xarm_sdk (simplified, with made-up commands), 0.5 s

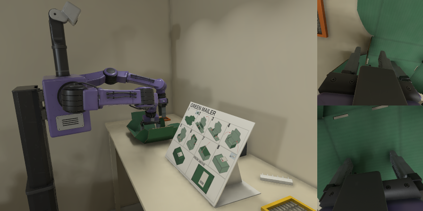R 524 87 17, 3 21 -98, 99 -13 0, 94. L 664 180 95, 4 0 -100, -12 -99 0, 46. Base. Camera -21 -1144 476, 44 88 -21, 89 -45 -4
right.set_servo_cartesian([524.3, 86.7, 17.3, 179.9, -12.1, 82.6])
right.set_gripper_position(847)
left.set_servo_cartesian([663.6, 179.8, 94.7, -180.0, -2.1, -7.1])
left.set_gripper_position(419)
base.move(0.0, 0.0, 0.0)

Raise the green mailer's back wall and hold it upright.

right.set_servo_cartesian([524.1, 86.6, 8.3, 179.9, -12.1, 82.8])
right.set_gripper_position(850)
left.set_servo_cartesian([667.4, 178.8, 44.4, -180.0, -2.2, -7.1])
left.set_gripper_position(342)
